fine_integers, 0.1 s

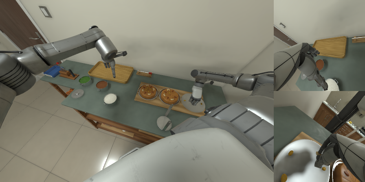R 271 -636 845, -1 1 -100, -68 73 1, 0, tips 18 40 122, 19 63 123, 7 47 71, -11 45 63. L 663 -121 1090, 0 0 -100, -100 0 0, 104, tips 9 10 133, 25 -112 135, 7 -113 135, -11 -113 131. Base. Camera 123 -38 1504, 56 -29 -78, -46 -89 0
27101,-63634,84539,11456,-29218,-192,0,1799,4022,12192,1883,6258,12304,662,4675,7082,-1063,4455,6275,66280,-12119,108999,22214,-22213,-41,10370,877,991,13309,2490,-11247,13484,651,-11256,13531,-1137,-11320,13130,0,0,0

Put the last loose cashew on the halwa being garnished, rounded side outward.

27112,-63663,84481,11441,-29214,-233,0,1796,4493,12015,1910,5778,12095,662,4775,6828,-1061,4503,6168,66295,-12161,108988,22216,-22213,-22,10370,877,991,13309,2492,-11246,13485,651,-11256,13531,-1137,-11320,13130,2,10,4
